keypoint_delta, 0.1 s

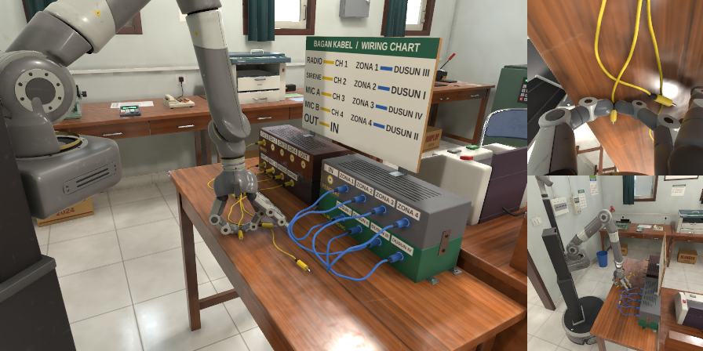R -59 490 820, 9 99 -13, 98 -7 16, 2, tips 0 -16 157, 30 123 159, 0 10 159, -30 123 159. Base. Camera 494, 0 37 93, 100 0 0

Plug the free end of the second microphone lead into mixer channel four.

R500498500505500501496500499t500508497i500492506m500487493r500493506 B500500500
